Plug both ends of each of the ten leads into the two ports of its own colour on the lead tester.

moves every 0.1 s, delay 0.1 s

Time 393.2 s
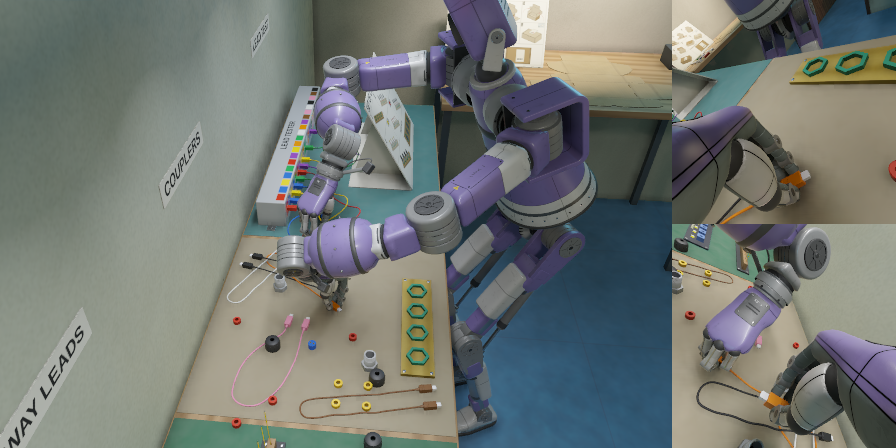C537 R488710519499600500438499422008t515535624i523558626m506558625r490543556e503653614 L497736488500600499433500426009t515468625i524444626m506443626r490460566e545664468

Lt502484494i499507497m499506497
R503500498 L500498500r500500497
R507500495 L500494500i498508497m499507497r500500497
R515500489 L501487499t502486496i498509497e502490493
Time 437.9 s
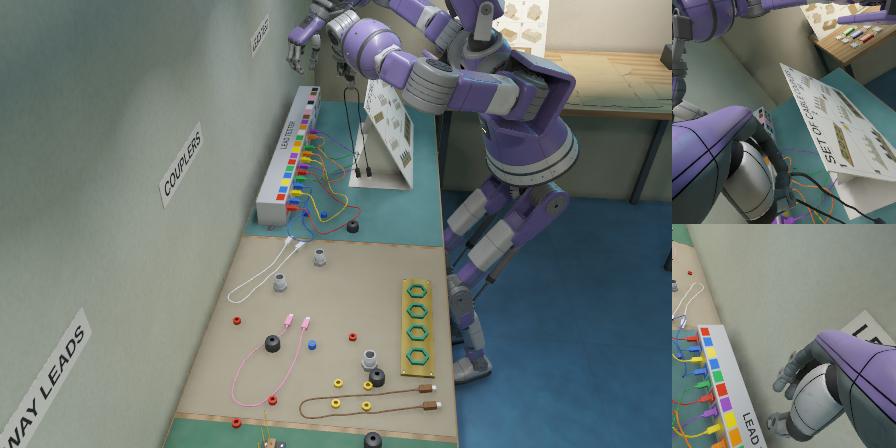C537 R477657644499600500417499444023t515527625i524566625m506566625r490540566e539625719 L508658609501600502499502400000t518460608i519448609m506456565r490458557e546620524

hold
hold
hold
B493503500
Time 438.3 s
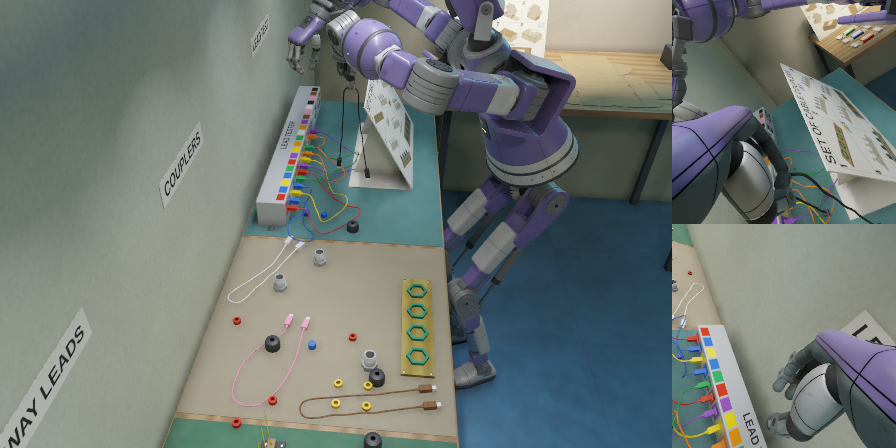C537 R477657644499600500417499444023t515527625i524566625m506566625r490540566e539625719 L508658609501600502499502400000t518460608i519448609m506456565r490458557e546620524

B481510500
B466518500
B456523500
B450526500
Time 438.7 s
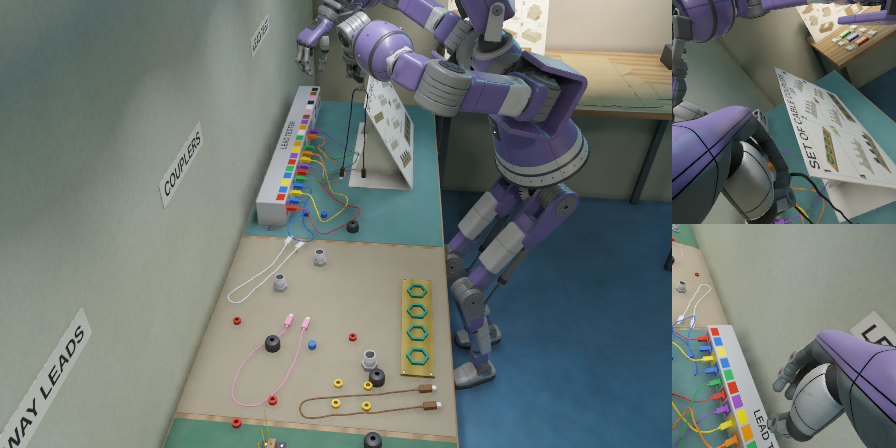C537 R489658641499600500418499443023t515527625i524566625m506566625r490540566e551625716 L521658606501600502499502400000t518460608i519448609m506456565r490458557e559620521

B451526500
B459522500
B471515500
B485507500
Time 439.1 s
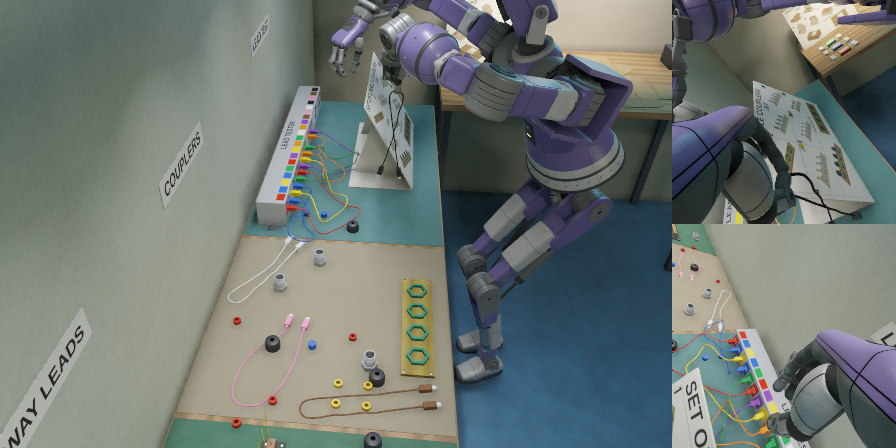C537 R510657636498600501417499444023t515527625i524566625m506566625r490540566e571625711 L541658601500600503499503400000t518460608i519448609m506456565r490458557e578620516

hold
hold
hold
hold
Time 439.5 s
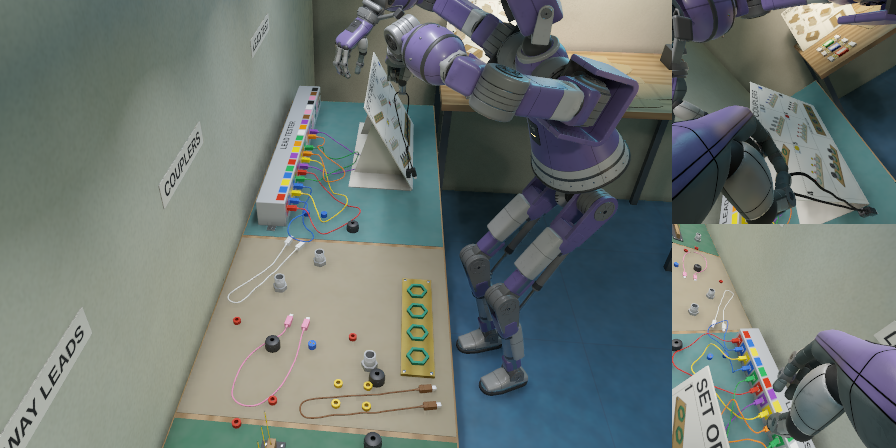C537 R509658636499600500417499444023t515527625i524566625m506566625r490540566e571625711 L540659601501600502499502400000t518460608i519448609m506456565r490458557e579620516

hold
hold
hold
hold
